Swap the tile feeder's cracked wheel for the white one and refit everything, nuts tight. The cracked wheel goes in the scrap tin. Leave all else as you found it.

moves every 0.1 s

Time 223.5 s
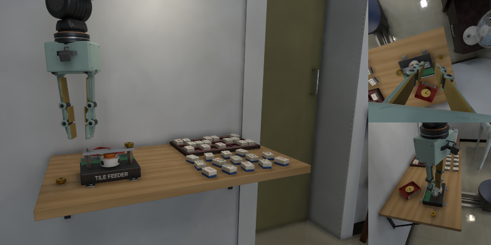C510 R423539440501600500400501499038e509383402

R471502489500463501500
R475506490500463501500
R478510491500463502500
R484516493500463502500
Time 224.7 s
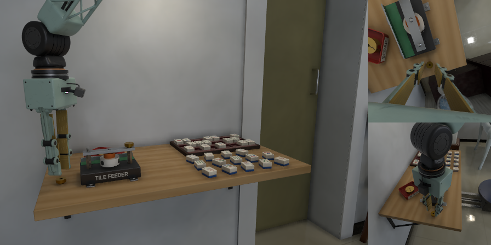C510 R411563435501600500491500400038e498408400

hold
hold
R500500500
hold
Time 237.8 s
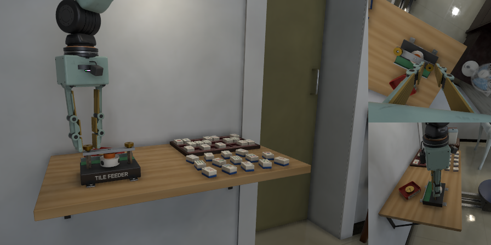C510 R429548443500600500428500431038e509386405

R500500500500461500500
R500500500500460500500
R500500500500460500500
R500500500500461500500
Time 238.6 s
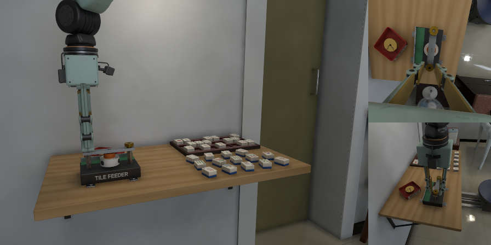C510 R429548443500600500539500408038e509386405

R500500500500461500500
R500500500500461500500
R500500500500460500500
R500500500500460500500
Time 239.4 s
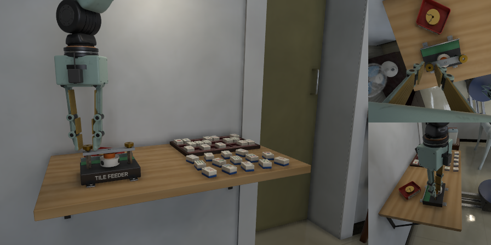C510 R429548443500600500600500503038e509385405

R500500500500460500500
R500500500500462500481
R500500500500474500500
hold
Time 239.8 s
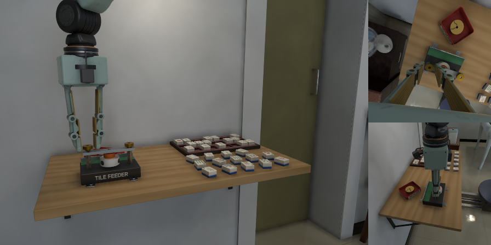C510 R429548443500600500585500553038e509385405

hold
hold
hold
R500500500500501500500
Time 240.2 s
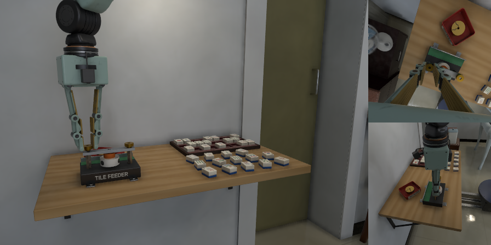C510 R429548442500600500584500554025e509385405

R500500500500513500500
R500500500500529500493
R500500500500538500504
R500500500500540500500
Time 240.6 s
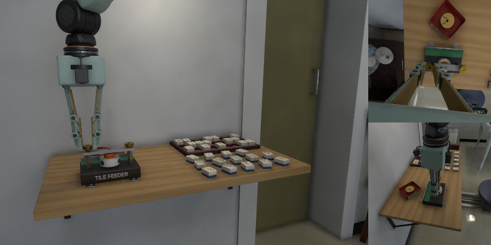C510 R429548442500600500598500520025e509385405

R500500500500540500500
R500500500500540500500
R500500500500539500500
R500500500500539500500
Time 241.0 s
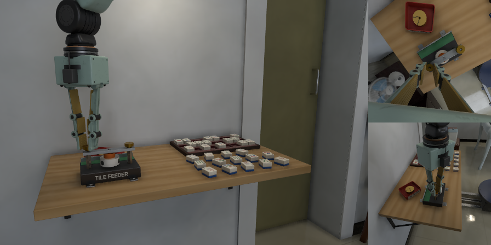C510 R429548442500600500592500461025e509385405

R500500500500540500500
R500500500500540500500
R500500500500539500500
R500500500500539500500
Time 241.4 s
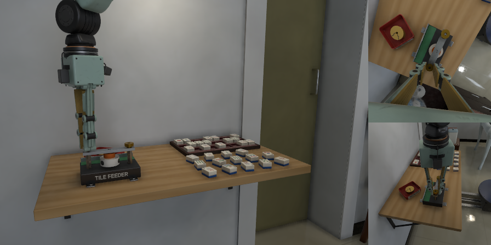C510 R429548442500600500553500415025e509385404

R500500500500539500500
R500500500500540500500
R500500500500540500500
R500500500500539500500
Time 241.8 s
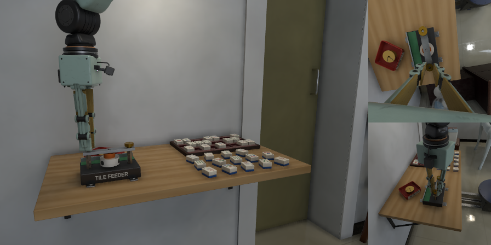C510 R429548442500600500503500400025e509386404

R500500500500540500500
R500500500500540500500
R500500500500539500500
R500500500500539500500
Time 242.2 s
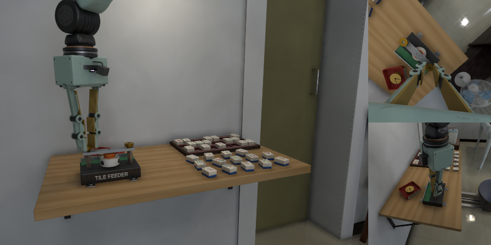C510 R429548442500600500440500420025e509386404

R500500500500539500500
R500500500500540500500
R500500500500540500500
R500500500500540500500
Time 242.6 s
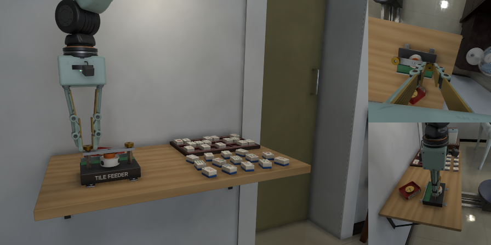C510 R429548442500600500405500469025e509386405

R500500500500539500500
R500500500500539500500
R500500500500540500500
R500500500500540500500
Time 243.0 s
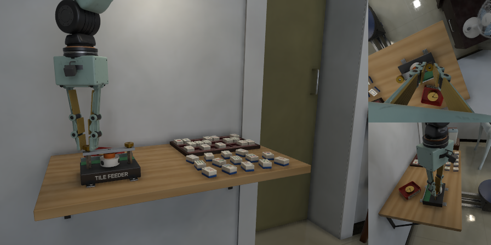C510 R429548442500600500404500528025e509386405

R500500500500540500500
R500500500500539500500
R500500500500539500500
R500500500500540500500
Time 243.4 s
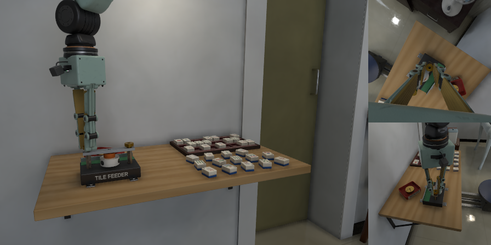C510 R429548442500600500437500578025e509386405

R500500500500539500500
R500500500500539500500
R500500500500540500500
R500500500500540500500
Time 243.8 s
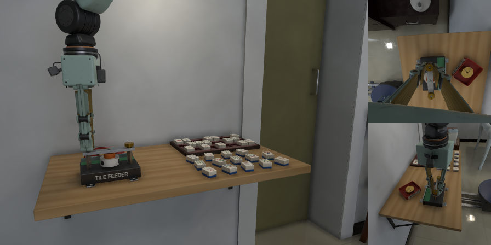C510 R429548442500600500492500600025e509386405

R500500500500532500500
R500500500500516500500
hold
hold
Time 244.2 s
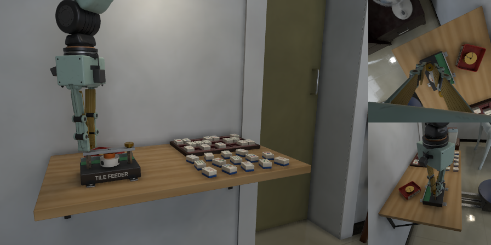C510 R429548442500600500521500598025e509386405

R500500500500500500513
hold
hold
hold
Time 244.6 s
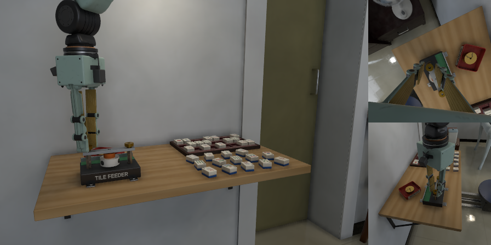C510 R429548443500600500521500598038e509386405

R500500500500498500500
R500500500500485500500
R500500500500469500500
R500500500500462500500
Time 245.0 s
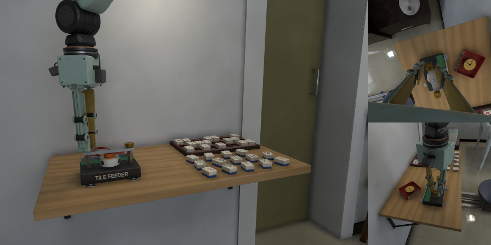C510 R429548443500600500498500600038e509386405

R500500500500460500500
R500500500500460500500
R500500500500460500500
R500500500500461500500
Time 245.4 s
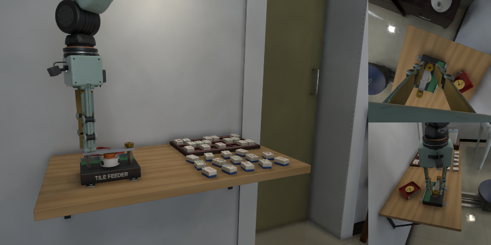C510 R429548443500600500442500581038e509386405

R500500500500461500500
R500500500500461500500
R500500500500460500500
R500500500500460500500
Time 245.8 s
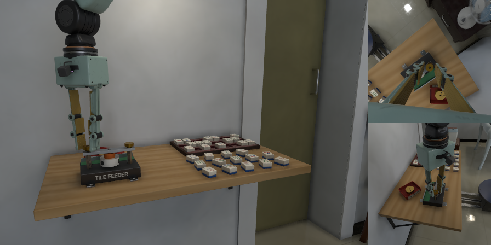C510 R429548443500600500406500534038e509386405

R500500500500460500500
R500500500500460500500
R500500500500461500500
R500500500500461500500
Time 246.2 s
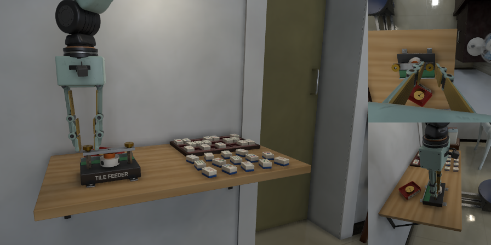C510 R429548443500600500403500474038e509386405

R500500500500461500500
R500500500500460500500
R500500500500460500500
R500500500500461500500
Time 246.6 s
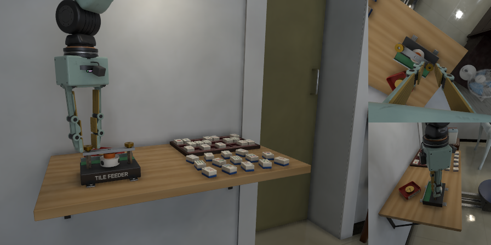C510 R429548443500600500436500423038e509386405

R500500500500461500500
R500500500500461500500
R500500500500461500500
R500500500500461500500
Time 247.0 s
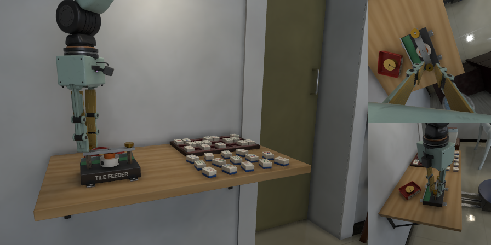C510 R429548443500600500490500401038e509386405

R500500500500460500500
R500500500500460500500
R500500500500461500500
R500500500501461500500
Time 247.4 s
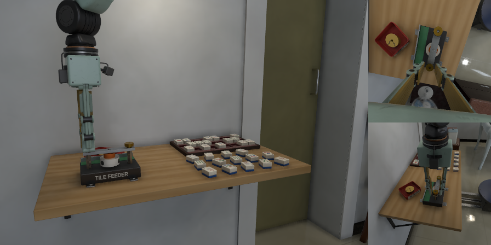C510 R429548443500600500548500412038e509386405

R500500500501461500500
R500500499500460500500
R500500500500460500500
R500500500500461500500
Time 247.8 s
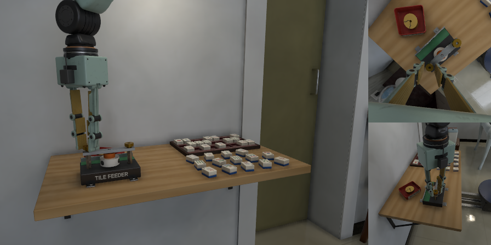C510 R429548442500600500590500456038e509386405

R500499500500461500500
R500500500500460500500
R500500500500460500500
R500500500500461500500
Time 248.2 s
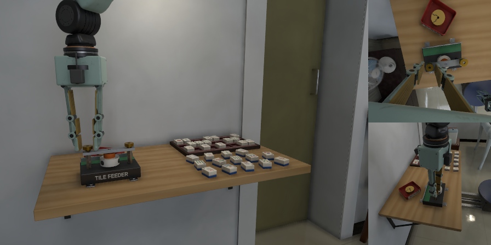C510 R429548442500600500599500514038e509386405

R500500500500461500500
R500500500500469500481
R500500500500485500500
hold
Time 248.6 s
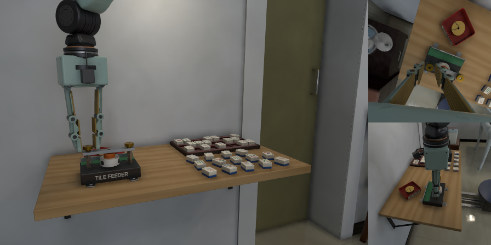C510 R429548442500600500584500555032e509386405

hold
hold
hold
R500500500500510500493
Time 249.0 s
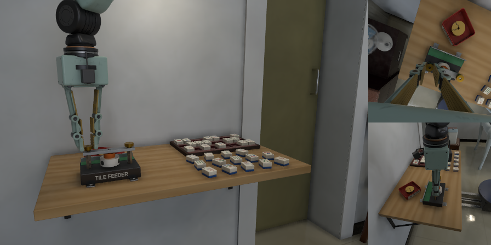C510 R429548442500600500585500553025e509386405

R500500500500525500504
R500500500500536500500
R500500500500539500500
R500500500500540500500
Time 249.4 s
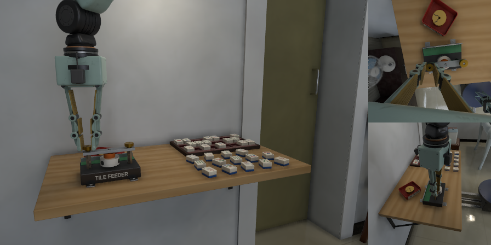C510 R429548442500600500600500502025e509385405

R500500500500540500500
R500500500500540500500
R500500500500539500500
R500500500500539500500
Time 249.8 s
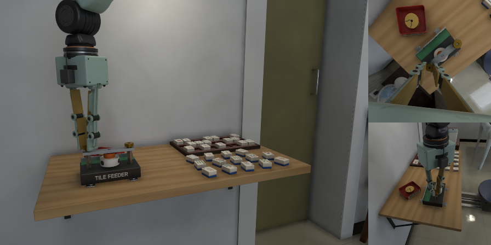C510 R429548442500600500584500445025e509386404

R500500500500540500500
R500500500500540500500
R500500500500539500500
R500500500500539500500
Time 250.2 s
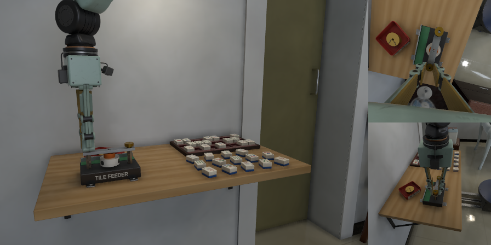C510 R429548442500600500538500407025e509386404

R500500500500540500500
R500500500500540500500
R500500500500539500500
R500500500500540500500
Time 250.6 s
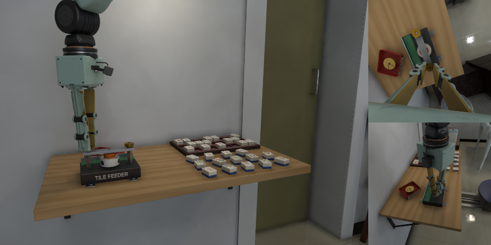C510 R429548442500600500478500402025e509386404

R500500500500540500500
R500500500500540500500
R500500500500539500500
R500500500500539500500
